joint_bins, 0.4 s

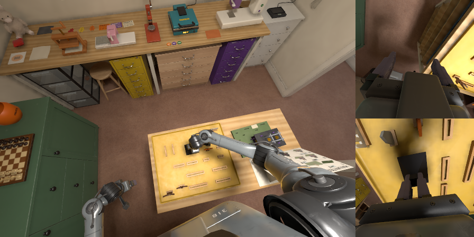R joints 10 28 -51 78 -44 -53 12, 306 -177 81, 0 0 -100, -98 19 0, 17. L joints -25 19 3 103 -57 -67 65, 240 301 158, 0 0 -100, 7 -100 0, 93. Torso joints 724. Base. Head -23 69. Camera 211 -22 1051, 33 -14 -93, -39 -92 0

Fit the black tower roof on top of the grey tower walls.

113 143 168 183 53 108 180 0 128 128 128 128 128 128 128 254 128 128 128 128 128 128
